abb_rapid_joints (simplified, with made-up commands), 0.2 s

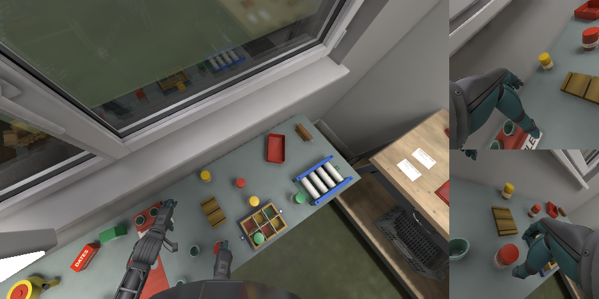R joints -23 16 -81 97 -57 -86 105, 35 15 915, -1 0 -100, 97 -24 -1, 69, tips 15 5 124, 23 89 126, 7 89 125, -10 40 65. L joints -57 12 -4 125 -9 -32 20, 202 241 953, 0 0 -100, -100 0 0, 96, tips 15 12 123, 21 -106 124, 4 -106 125, -13 -107 122. Torso joints 636. Base. Head 0 69. Camera 216 0 1774, 36 0 -93, 0 -100 0
T_ROB_R: MoveAbsJ [-23.5,16.5,-81.1,96.7,-57.3,-86.0,105.0], v10, fine, tool0;
T_ROB_R: g_MoveTo 69.3;
T_ROB_R: Set_thumb [14.9,4.5,124.5];
T_ROB_R: Set_index [23.5,88.7,125.6];
T_ROB_R: Set_middle [6.5,89.0,125.5];
T_ROB_R: Set_ring [-10.4,40.2,65.5];
T_ROB_L: MoveAbsJ [-57.2,12.1,-4.0,125.3,-9.3,-31.6,19.7], v10, fine, tool0;
T_ROB_L: g_MoveTo 96.0;
T_ROB_L: Set_thumb [15.0,12.0,123.1];
T_ROB_L: Set_index [21.1,-105.7,124.2];
T_ROB_L: Set_middle [4.0,-106.2,125.3];
T_ROB_L: Set_ring [-12.6,-106.9,121.5];
Set_torso [635.6];
Set_base [0.0,0.0,0.0];
Set_head [-0.1,68.8];

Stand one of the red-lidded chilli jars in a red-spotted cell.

T_ROB_R: MoveAbsJ [-23.0,15.6,-80.8,95.1,-56.9,-85.2,105.4], v40, fine, tool0;
T_ROB_R: g_MoveTo 60.0;
T_ROB_R: Set_thumb [14.9,9.5,124.5];
T_ROB_R: Set_index [23.5,84.7,125.6];
T_ROB_R: Set_middle [6.5,84.0,125.5];
T_ROB_R: Set_ring [-10.4,40.3,65.4];
T_ROB_L: MoveAbsJ [-57.1,12.2,-4.0,125.4,-9.2,-31.6,19.7], v10, fine, tool0;
